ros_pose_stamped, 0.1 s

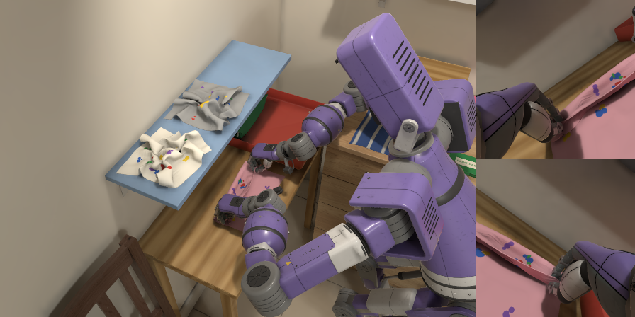R 553 -33 21, 26 2 -97, 96 7 26, 0, tips 18 43 122, 21 56 123, 5 47 125, -13 49 122. L 533 182 20, 26 2 -97, -96 -8 -26, 0, tips 17 -45 122, 22 -58 126, 4 -52 123, -12 -51 122. Base. Camera 37 833 1168, 38 -56 -73, -85 -53 -4
right_pose: {position: {x: 0.5531, y: -0.0334, z: 0.0215}, orientation: {x: 0.674, y: 0.727, z: 0.097, w: 0.088}}
right_gripper: {position: 0.0000}
right_thumb: {thumb_x: 0.0178, thumb_y: 0.0428, thumb_z: 0.1217}
right_index: {index_x: 0.0212, index_y: 0.0561, index_z: 0.1234}
right_middle: {middle_x: 0.0053, middle_y: 0.0472, middle_z: 0.1253}
right_ring: {ring_x: -0.0128, ring_y: 0.0490, ring_z: 0.1219}
left_pose: {position: {x: 0.5331, y: 0.1817, z: 0.0199}, orientation: {x: -0.730, y: 0.671, z: -0.088, w: 0.095}}
left_gripper: {position: 0.0000}
left_thumb: {thumb_x: 0.0174, thumb_y: -0.0451, thumb_z: 0.1220}
left_index: {index_x: 0.0222, index_y: -0.0576, index_z: 0.1258}
left_middle: {middle_x: 0.0041, middle_y: -0.0524, middle_z: 0.1235}
left_ring: {ring_x: -0.0124, ring_y: -0.0509, ring_z: 0.1216}
base: {forward: 0.0000, left: 0.0000, turn_left: 0.000}

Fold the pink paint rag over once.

right_pose: {position: {x: 0.5531, y: -0.0335, z: 0.0224}, orientation: {x: 0.674, y: 0.727, z: 0.097, w: 0.088}}
right_thumb: {thumb_x: 0.0172, thumb_y: 0.0571, thumb_z: 0.1154}
right_index: {index_x: 0.0206, index_y: 0.0484, index_z: 0.1204}
right_middle: {middle_x: 0.0051, middle_y: 0.0402, middle_z: 0.1216}
right_ring: {ring_x: -0.0128, ring_y: 0.0489, ring_z: 0.1219}
left_pose: {position: {x: 0.5340, y: 0.1818, z: 0.0208}, orientation: {x: -0.730, y: 0.671, z: -0.088, w: 0.095}}
left_thumb: {thumb_x: 0.0174, thumb_y: -0.0601, thumb_z: 0.1150}
left_index: {index_x: 0.0198, index_y: -0.0436, index_z: 0.1203}
left_middle: {middle_x: 0.0043, middle_y: -0.0495, middle_z: 0.1220}
left_ring: {ring_x: -0.0124, ring_y: -0.0513, ring_z: 0.1216}
base: {forward: -0.0002, left: 0.0000, turn_left: 0.000}
